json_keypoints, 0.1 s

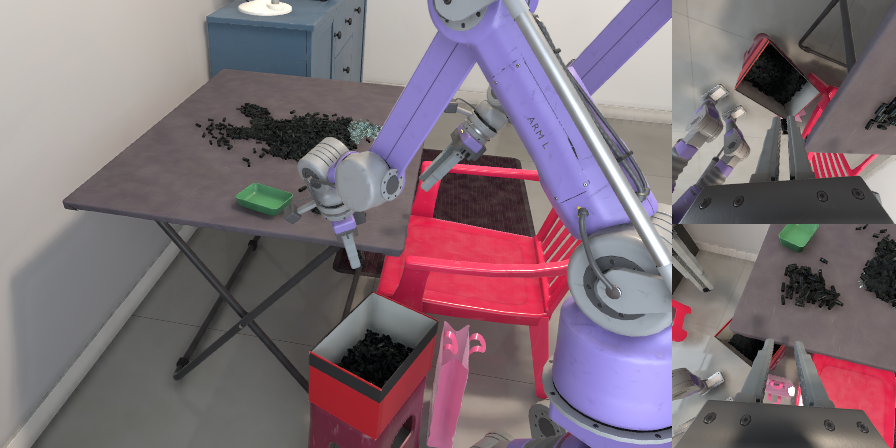R 502 -47 752, 33 49 -81, 81 -58 -2, 30. L 430 187 679, 6 -33 -94, 92 -34 18, 9. Camera -297 734 1328, 70 -48 -53, -55 -83 3
{"right": {"points": [462.4, -105.8, 848.2, 482.0, -32.2, 752.1, 522.8, -61.5, 751.1]}, "left": {"points": [422.7, 227.3, 791.8, 443.6, 182.7, 681.4, 417.2, 192.3, 676.3]}}

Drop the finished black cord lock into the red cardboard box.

{"right": {"points": [466.3, -105.4, 833.1, 486.0, -31.8, 737.1, 526.8, -61.1, 736.1]}, "left": {"points": [426.6, 227.7, 776.8, 443.7, 184.5, 665.7, 425.2, 191.2, 662.0]}}
